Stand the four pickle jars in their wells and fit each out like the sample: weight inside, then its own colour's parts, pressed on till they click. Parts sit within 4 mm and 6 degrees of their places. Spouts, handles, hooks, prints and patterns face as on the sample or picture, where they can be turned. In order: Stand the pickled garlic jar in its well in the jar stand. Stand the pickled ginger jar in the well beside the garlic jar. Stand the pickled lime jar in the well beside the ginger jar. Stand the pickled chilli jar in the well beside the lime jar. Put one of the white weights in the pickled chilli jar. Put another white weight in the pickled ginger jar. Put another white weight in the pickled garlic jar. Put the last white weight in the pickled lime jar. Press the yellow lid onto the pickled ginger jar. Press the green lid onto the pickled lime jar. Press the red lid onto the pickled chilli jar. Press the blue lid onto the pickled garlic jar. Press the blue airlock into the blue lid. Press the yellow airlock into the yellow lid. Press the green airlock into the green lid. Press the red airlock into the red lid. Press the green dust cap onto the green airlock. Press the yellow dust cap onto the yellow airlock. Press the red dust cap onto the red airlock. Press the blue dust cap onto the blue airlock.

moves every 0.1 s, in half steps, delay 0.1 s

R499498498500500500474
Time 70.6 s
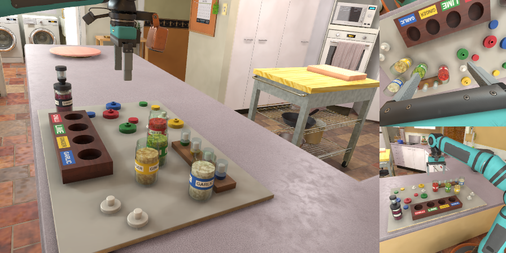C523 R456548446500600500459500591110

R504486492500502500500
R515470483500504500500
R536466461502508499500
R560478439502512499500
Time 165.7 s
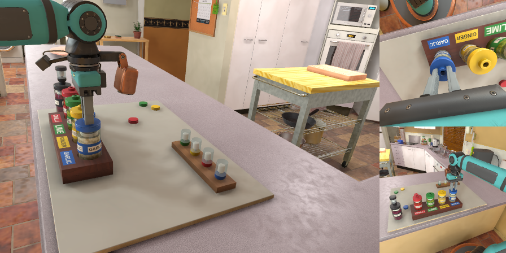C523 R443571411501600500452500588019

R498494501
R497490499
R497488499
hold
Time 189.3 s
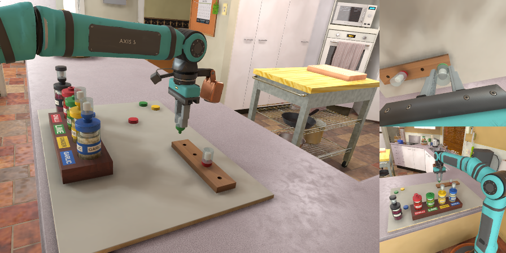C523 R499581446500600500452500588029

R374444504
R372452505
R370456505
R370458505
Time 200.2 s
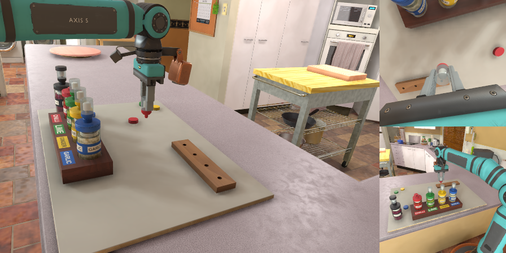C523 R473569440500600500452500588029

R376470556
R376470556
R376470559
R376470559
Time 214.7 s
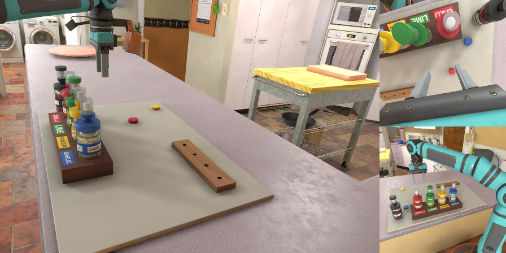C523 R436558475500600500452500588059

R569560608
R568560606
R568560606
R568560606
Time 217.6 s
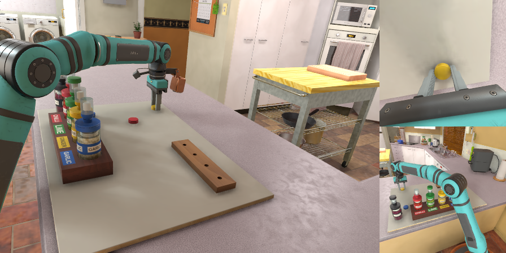C523 R473603532500600500452500588036

R496468491
R492440481
R481416455
R469408427
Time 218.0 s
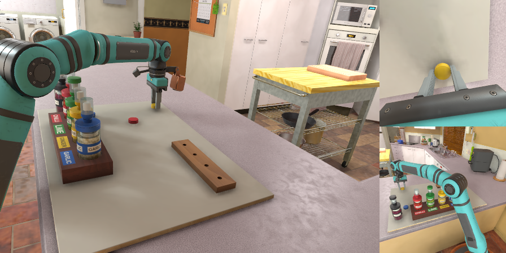C523 R473600531500600500452500588035

R458412400
R450420386
R449432380502500499500
R449438377502500496500
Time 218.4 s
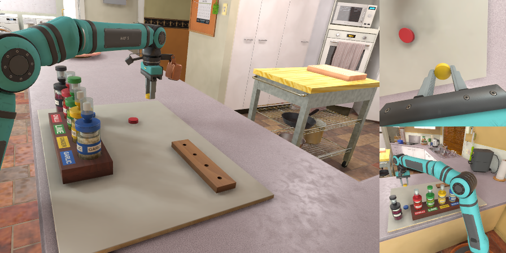C523 R467586518501600500452500588035

R448440375504500492500
R448438375504500492500
R448438375505500489500
R449440377505500489500
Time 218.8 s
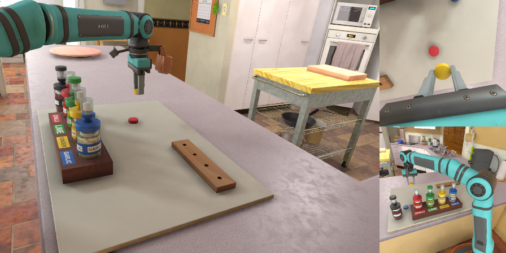C523 R459576498504600502452500588035

R449440377505500489500
R449440377506500491500
R451440376504500492500
R448440375504500492500
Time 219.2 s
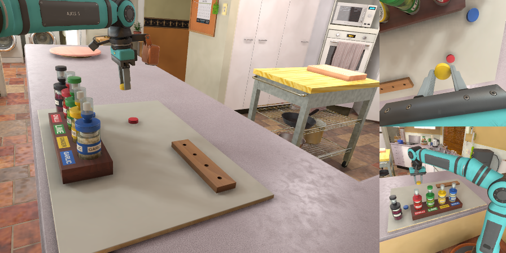C523 R451567478509599505452500588035

R448440375503500491500
R448440375505500489500
R448440375505500489500
R449442377506500491500
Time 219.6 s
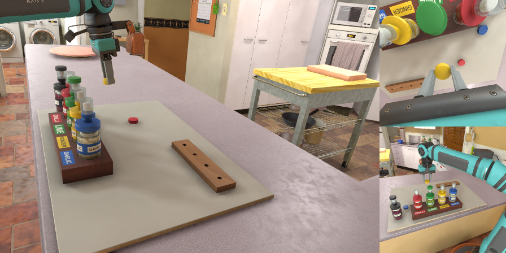C523 R442557458514599508452500588035

R449450377504500492500
R451464383504500492500
R460490404503500493500
R468514430
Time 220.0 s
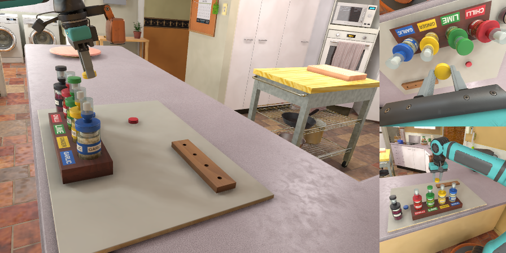C523 R434549439519597511452499588035

R483522461
hold
R497504495
hold
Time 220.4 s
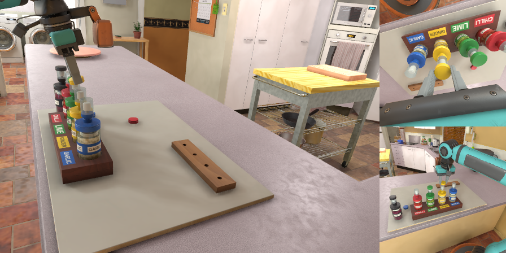C523 R430551430521597512452500588035

hold
R498506501
R499514503
R502516503
R504514502
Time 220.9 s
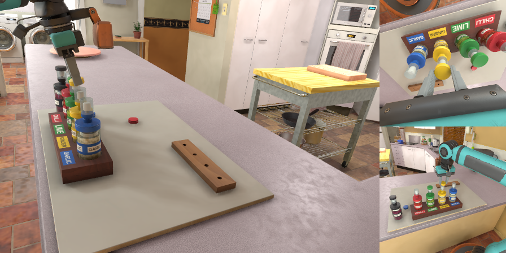C523 R430552430521597512452500588035

R505508504
R505506504498500501500
R502506503494500512500
R500506500487500524500
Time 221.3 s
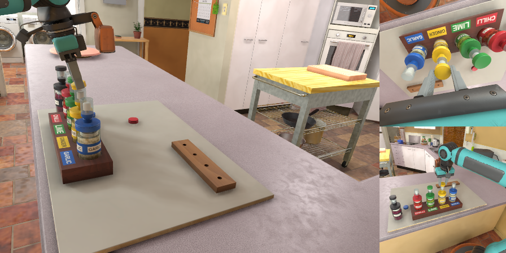C523 R431555430521597511452500588035

R499508498481500532500
R496510498481500535500
R496516498485500525500
R496522498
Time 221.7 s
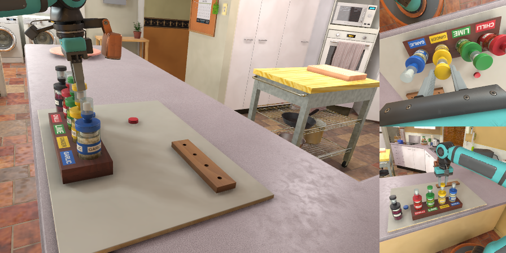C523 R432556431506600503452500588035

R496524498
R497530499
R497530499
R497528499
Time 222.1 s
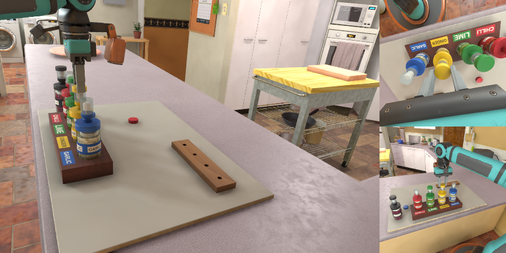C523 R431557430501600500452500588035

R497510499
R497492499
R497488499
hold
hold
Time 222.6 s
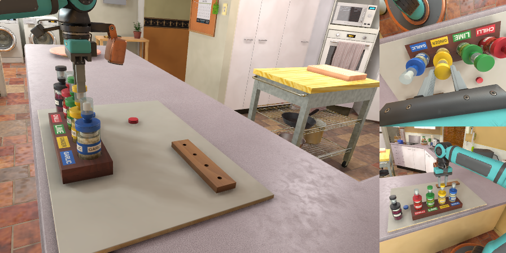C523 R432557431500600500452501588035

hold
hold
hold
R499498498
R499502498501500502515
